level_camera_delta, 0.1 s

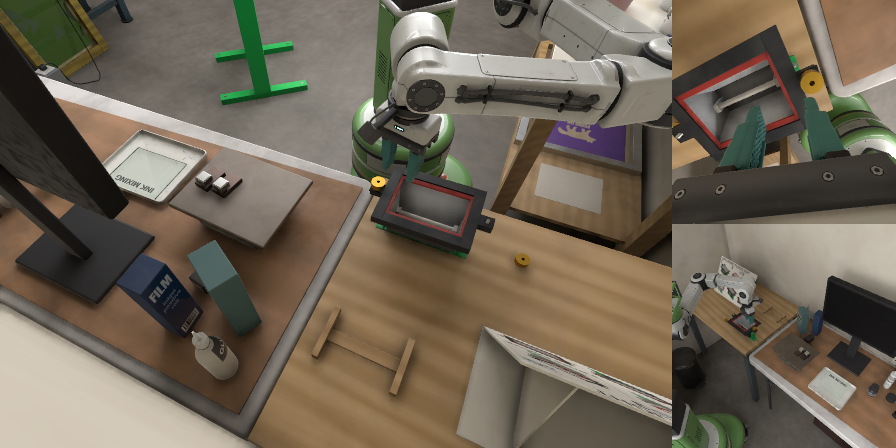R 103 509 487, 0 100 0, -78 0 62, 42. Base. Camera 692, -2 81 58, 100 3 0

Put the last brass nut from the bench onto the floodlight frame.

R547499481500451500500 B500500500
